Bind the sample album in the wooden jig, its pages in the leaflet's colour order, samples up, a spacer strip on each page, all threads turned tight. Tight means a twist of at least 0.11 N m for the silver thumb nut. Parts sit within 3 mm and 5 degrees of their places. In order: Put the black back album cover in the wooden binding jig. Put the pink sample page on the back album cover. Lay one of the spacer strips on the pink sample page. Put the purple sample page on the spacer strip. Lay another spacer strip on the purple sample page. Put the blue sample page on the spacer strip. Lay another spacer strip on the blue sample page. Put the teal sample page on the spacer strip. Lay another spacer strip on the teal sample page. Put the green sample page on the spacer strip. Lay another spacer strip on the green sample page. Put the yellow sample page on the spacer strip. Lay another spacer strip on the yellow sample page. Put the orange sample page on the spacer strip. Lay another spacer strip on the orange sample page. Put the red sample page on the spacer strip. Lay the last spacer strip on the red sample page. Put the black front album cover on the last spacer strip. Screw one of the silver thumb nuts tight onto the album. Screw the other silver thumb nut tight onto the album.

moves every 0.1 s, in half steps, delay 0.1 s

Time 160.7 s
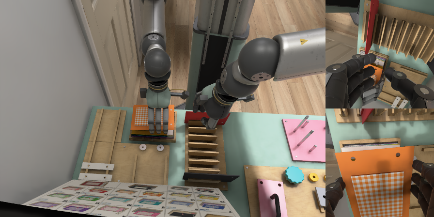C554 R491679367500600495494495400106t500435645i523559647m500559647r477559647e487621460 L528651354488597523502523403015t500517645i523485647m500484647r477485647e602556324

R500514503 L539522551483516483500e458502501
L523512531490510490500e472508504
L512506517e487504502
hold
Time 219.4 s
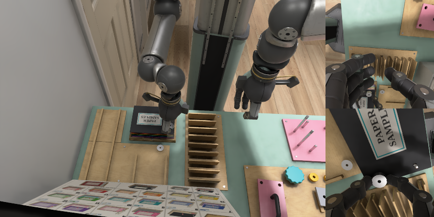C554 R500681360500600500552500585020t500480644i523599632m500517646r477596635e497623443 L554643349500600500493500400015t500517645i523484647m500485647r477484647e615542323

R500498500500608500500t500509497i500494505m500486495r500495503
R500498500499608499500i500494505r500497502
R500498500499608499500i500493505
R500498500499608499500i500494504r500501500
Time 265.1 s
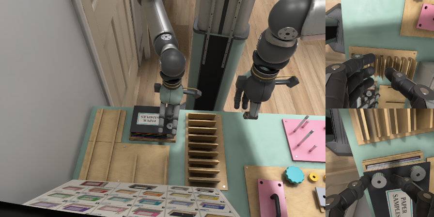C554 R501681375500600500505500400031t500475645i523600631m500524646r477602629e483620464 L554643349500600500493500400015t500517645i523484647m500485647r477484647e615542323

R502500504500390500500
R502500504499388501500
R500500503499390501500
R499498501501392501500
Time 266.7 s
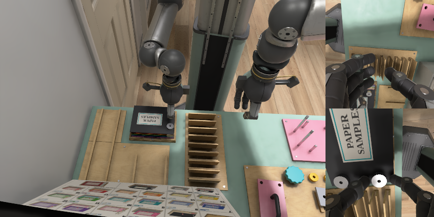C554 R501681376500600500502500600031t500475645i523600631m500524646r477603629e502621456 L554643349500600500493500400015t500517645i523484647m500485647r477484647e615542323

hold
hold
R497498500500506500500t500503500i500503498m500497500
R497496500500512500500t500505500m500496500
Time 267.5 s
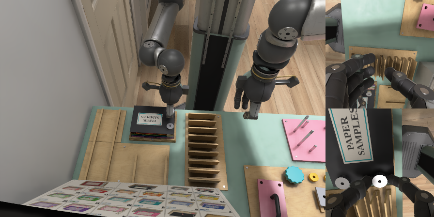C554 R501680376500600500511500599022t500479645i523602629m500519646r477603629e502621457 L554643349500600500493500400015t500517645i523484647m500485647r477484647e615542323

R499498501500512500500t500502499m500497499r500499501
R500498503500522500500t500505498i500496503m500492497r500497503
R501500501500556500500t500510496i500494505m500487495r500494505
R501500501500592500500i500494505m500487495r500494505
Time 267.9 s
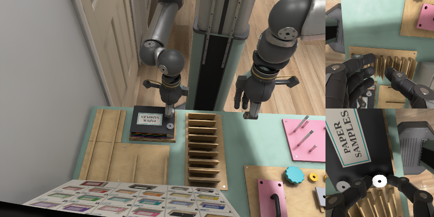C554 R501681376500600500534500594020t500480645i523600631m500518646r477600631e500621458 L554643349500600500493500400015t500517645i523484647m500485647r477484647e615542323

R501498501500608500500i500494505m500486495r500494505
R501498501499608499500t500509497i500494505r500494505
R501498501499610499500i500493505r500493505
R501498501500608500500i500493504r500493505
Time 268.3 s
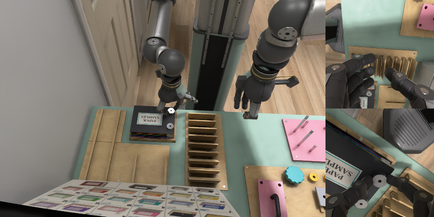C554 R501681376500600500593500538019t500481645i523593637m500518646r477593637e494621462 L554643349500600500493500400015t500517645i523484647m500485647r477484647e615542323

R500498500500608500500i500493504r500493504
R501498499499608499500i500493504r500493504
R501498499499608499500i500493504r500494504
R500500500500608500500i500493504r500493504
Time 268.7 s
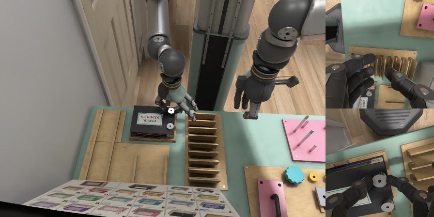C554 R501681376500600500590500457019t500480645i523585642m500517646r477585642e488620464 L554643349500600500493500400015t500517645i523484647m500485647r477484647e615542323

R500500500500608500500
R500498497499610499500i500495502m500487496r500498501
R500498497499610499500i500497501r500499500
R499500499499610499500
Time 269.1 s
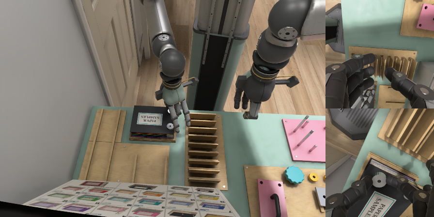C554 R501681375500600500529500404019t500480645i523578645m500516646r477581644e483620464 L554643349500600500493500400015t500517645i523484647m500485647r477484647e615542323

R499500499500610500500
R499498499500608500500m500489496r500498501
R499498499499608499500
R497500500499610499500
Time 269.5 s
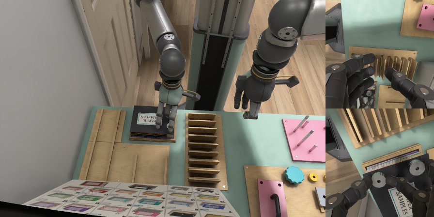C554 R501681375500600500449500414019t500480645i523578645m500516646r477579645e479620462 L554643349500600500493500400015t500517645i523484647m500485647r477484647e615542323

R497500500500610500500
R499498499500608500500
R499500501500610500500
R499500501500610500500
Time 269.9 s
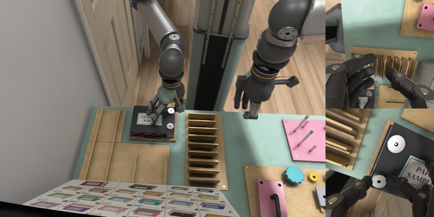C554 R501681375500600500402500481019t500480645i523578645m500516646r477579645e474621459 L554643349500600500493500400015t500517645i523484647m500485647r477484647e615542323

R500500500501610499500
R500500500501608499500
R499498501500608500500
R499498501500608500500
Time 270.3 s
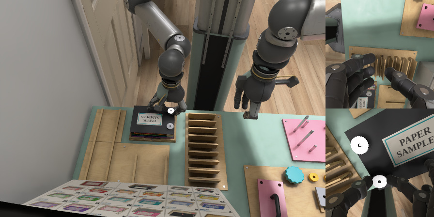C554 R501681375500600500420500560019t500480645i523578645m500517646r477579645e470621454 L554643349500600500493500400015t500517645i523484647m500485647r477484647e615542323

R501500501500608500500
R501500501500606500500
R499500501500590500500
R501500501501570499500e501500490
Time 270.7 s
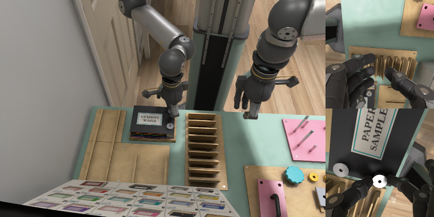C554 R501681376500600500485500599019t500481645i523578645m500518646r477579645e467621448 L554643349500600500493500400015t500517645i523484647m500485647r477484647e615542323

R501498501501540499500
R500498503500512500500m500486495r500499500
hold
hold
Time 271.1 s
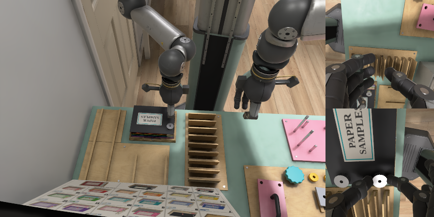C554 R501681376500600500502500600019t500481645i523578645m500518646r477577645e467621448 L554643349500600500493500400015t500517645i523484647m500485647r477484647e615542323

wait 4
Rt500505499m500493498
R500498503t500501500m500499500
Rt500499500m500501500
R500498503500492500500
R500500503500454500500t500499500m500501500
R500500503499412501500m500501500
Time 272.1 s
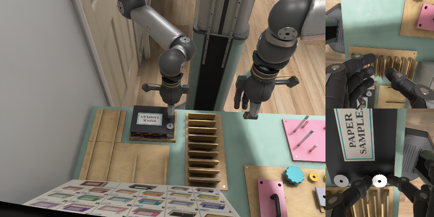C554 R501681376500600500495500600023t500479645i523578645m500519647r477577645e468621450 L554643349500600500493500400015t500517645i523484647m500485647r477484647e615542323

R500500503499394501500t500496500m500505500
R500498503500388500500t500496499m500504500
R501498501500388500500t500496499
R500498500499390501500i500504498r500505498
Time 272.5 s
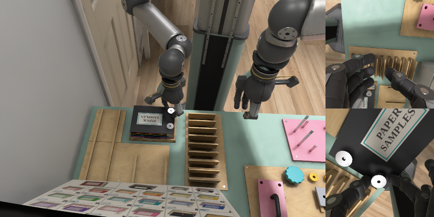C554 R500681376500600500424500565029t500476645i523578645m500523647r477577645e471621455 L554643349500600500493500400015t500517645i523484647m500485647r477484647e615542323

R500498500499392501500t500499500i500513493r500513493
R500498500500388500500i500514492r500514492
R501500501500390500500i500514492r500516490
R501500501499388499500i500512492m500501500r500513491
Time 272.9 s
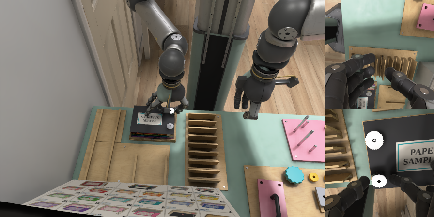C554 R500681375500600501401500486031t500474645i523589639m500523647r477589639e475620460 L554643349500600500493500400015t500517645i523484647m500485647r477484647e615542323

R501498501499392499500i500510493r500510492
R501498501499392501500i500507494r500506495
R501498501499392501500r500504497
R501500501500392500500
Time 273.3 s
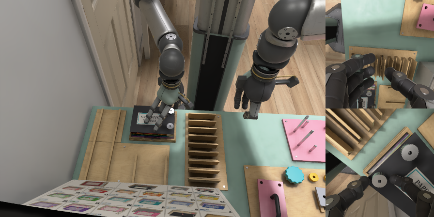C554 R501681375500600500445500416032t500474645i523601631m500524647r477601631e479620463 L554643349500600500493500400015t500517645i523484647m500485647r477484647e615542323

R501500501500392500500i500503497r500501499
R501498501499388501500
R500498503499390501500
R502500504500392500500
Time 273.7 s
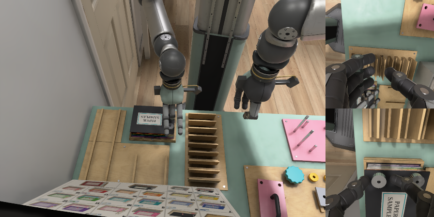C554 R501681375500600500526500403032t500474645i523600632m500524647r477602629e483620464 L554643349500600500493500400015t500517645i523484647m500485647r477484647e615542323

R502500504500390500500
R500498503501390501500
R500498503500392503500
R500500503499390501500
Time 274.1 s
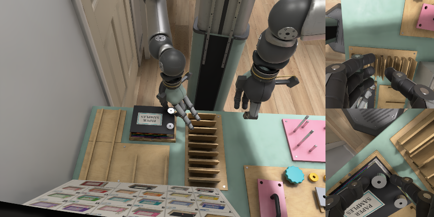C554 R501681376500600500589500455032t500474645i523600632m500524647r477602629e488620464 L554643349500600500493500400015t500517645i523484647m500485647r477484647e615542323

R499500504500390500500
R499498501500390500500
R499498501500388500500
R499500501501390501500
